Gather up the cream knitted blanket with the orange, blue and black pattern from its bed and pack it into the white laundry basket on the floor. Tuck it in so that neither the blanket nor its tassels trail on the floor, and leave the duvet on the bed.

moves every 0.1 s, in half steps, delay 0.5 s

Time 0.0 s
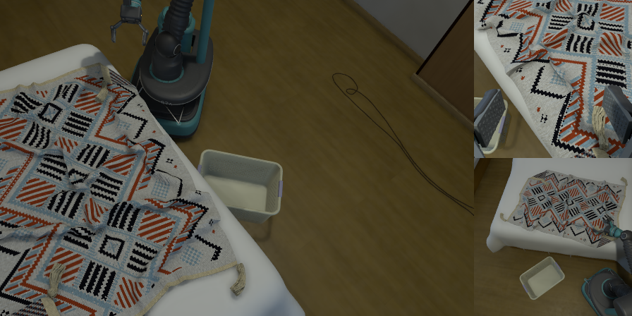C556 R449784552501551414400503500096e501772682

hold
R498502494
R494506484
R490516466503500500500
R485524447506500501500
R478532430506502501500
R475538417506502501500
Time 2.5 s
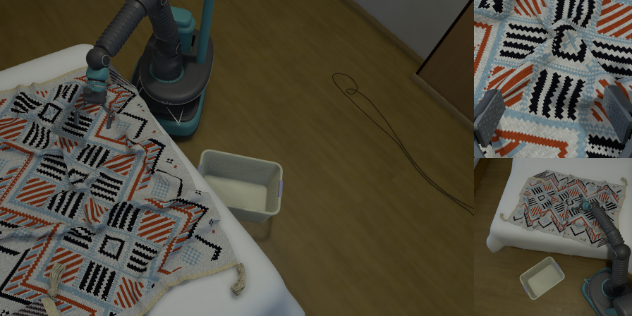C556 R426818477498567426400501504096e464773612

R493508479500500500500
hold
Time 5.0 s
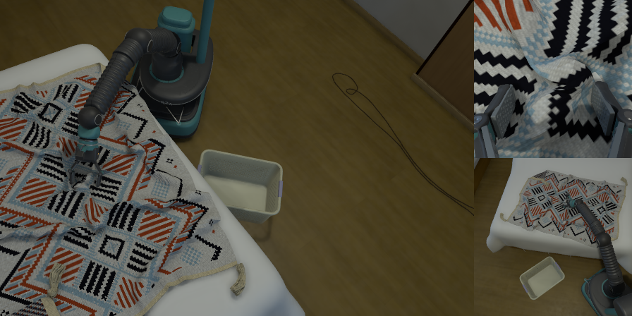C556 R424851442499571430400500502075e455801574

R500502497500500500490
R502504499500500500490
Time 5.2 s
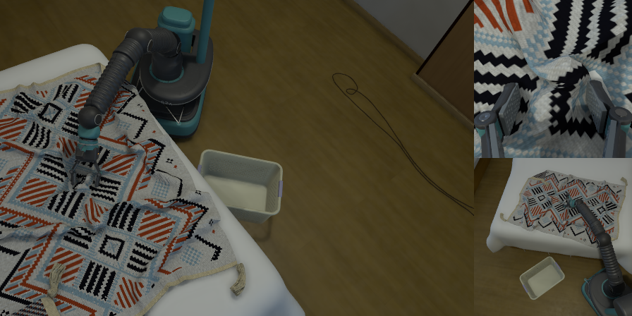C556 R424850442499571429400500502062e455801574

hold
hold
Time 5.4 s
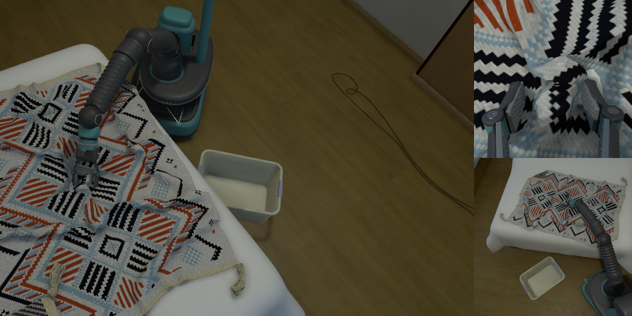C556 R424850442499571429400500502056e455801575

R500504500502500499490
R500502500502500499490
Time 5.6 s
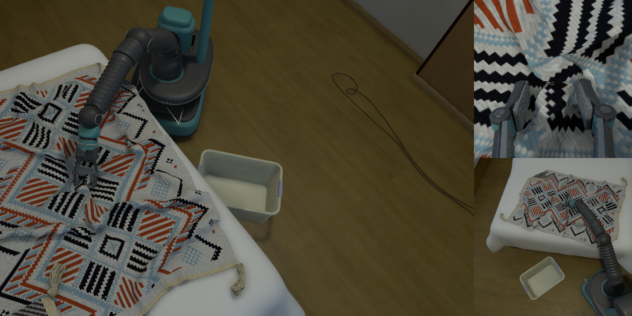C556 R424850442498571429400500502047e455801575

R499502498500500500490
hold
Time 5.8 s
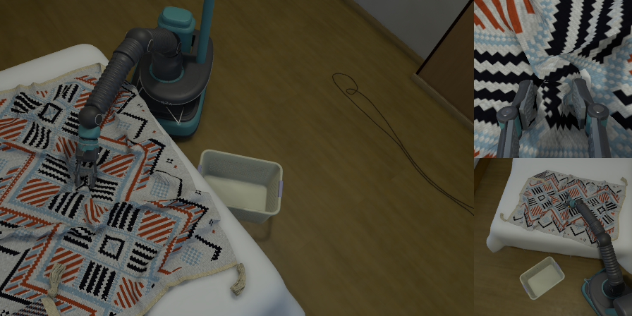C556 R424850442498571429400500502040e455801575

hold
hold
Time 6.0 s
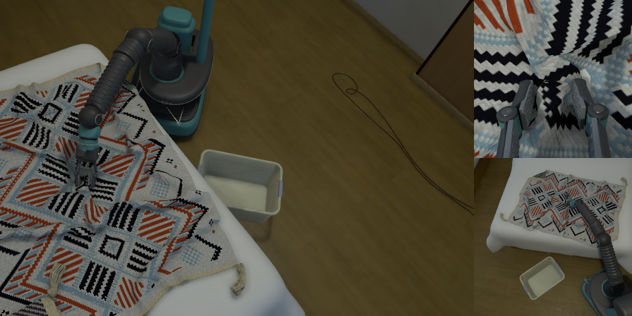C556 R424850442498571429400500502037e455801575

R500502500500500500490
R500504500502500499490
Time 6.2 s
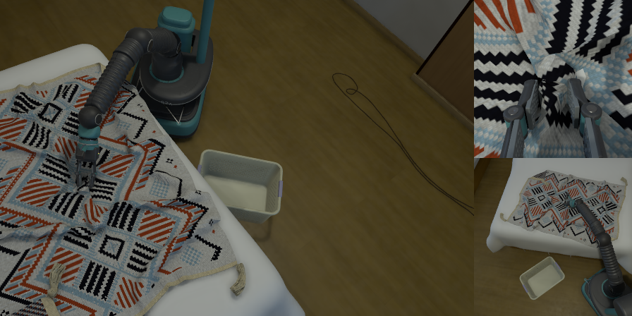C556 R424850442498571429400500502030e455801575

R502504499502500499505
R500504497500500500509
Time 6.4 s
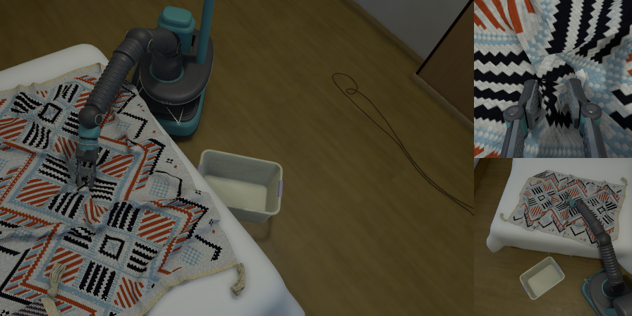C556 R424850442498571429400500502030e455801575

hold
R500502500
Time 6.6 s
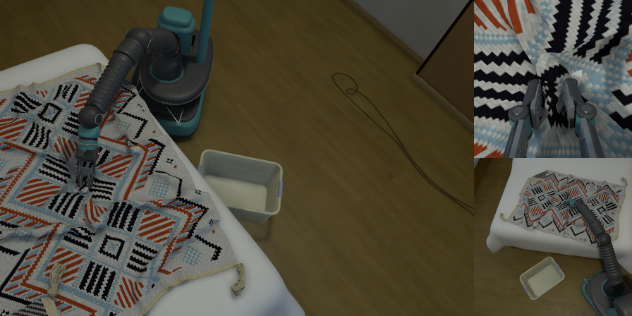C556 R424850442498571429400500502021e455801575

R500502500500500500494
hold
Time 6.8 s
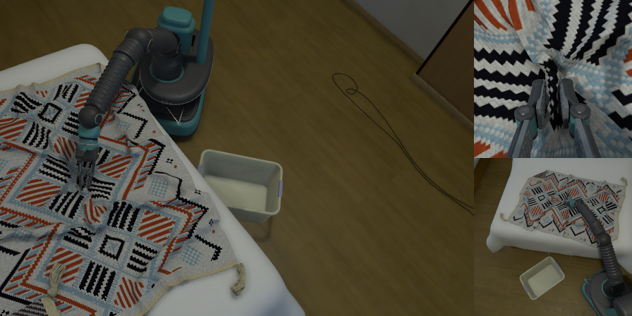C556 R424850442498571429400500502014e455801575

hold
hold
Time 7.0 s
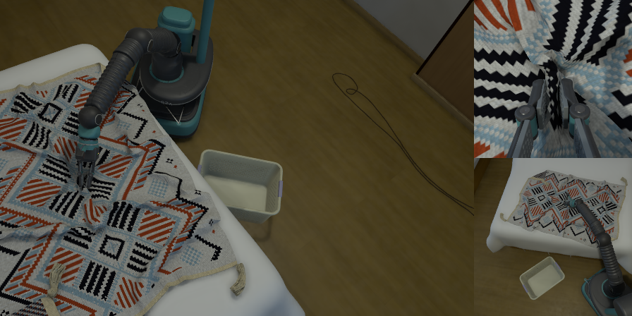C556 R424850442498571429400500502013e455801574

R500500500
hold
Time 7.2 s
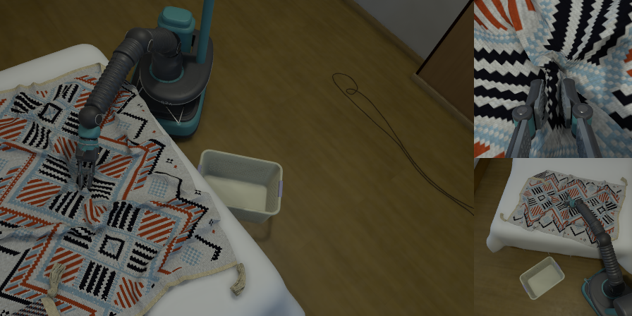C556 R424850442498571429400500502016e455801575

hold
hold
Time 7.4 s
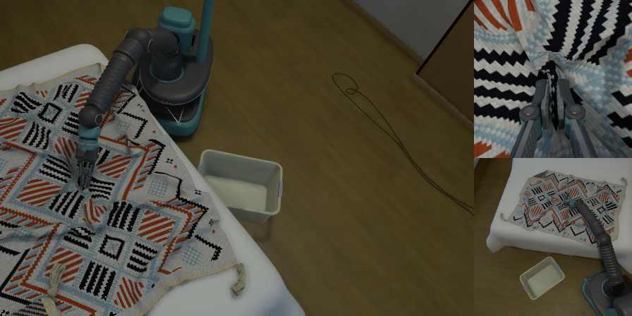C556 R424850442498571429400500502007e455801575

hold
hold
hold
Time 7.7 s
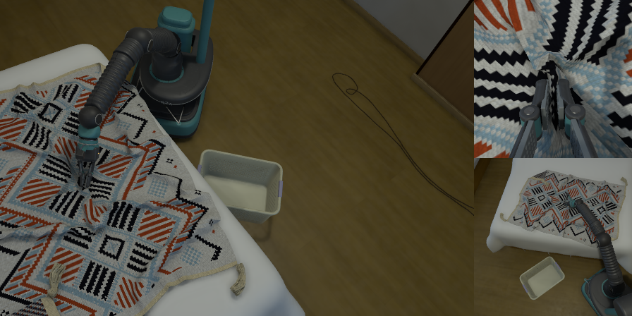C556 R424850442498571429400500502007e455801575

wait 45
R500498500
R500488500e499488498
R500472500e499472498
R500456500e499462498
R500450500e499462498
R500454500e499462498
R500460500e499462498
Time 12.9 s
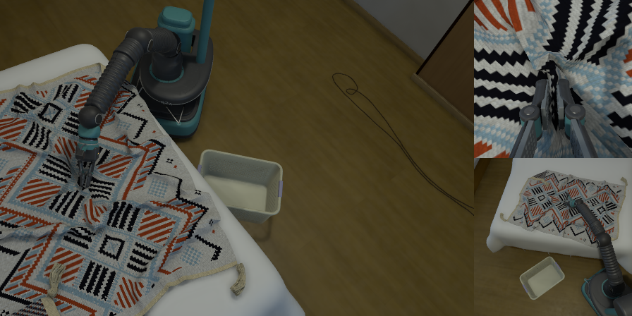C556 R424850442498571429400500502007e455801575

R500462500e499462498
R500462500e499462498
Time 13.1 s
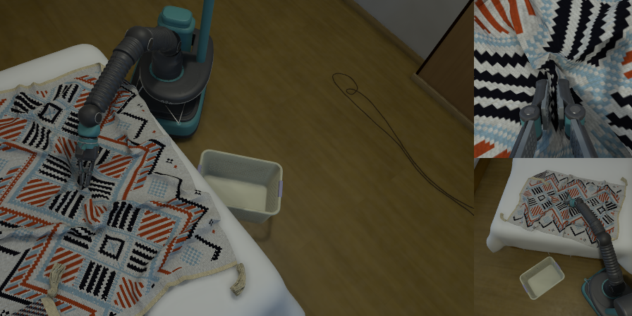C556 R424847442498571429400500502007e455798575

R500462500e499462498
R500462500e499462498
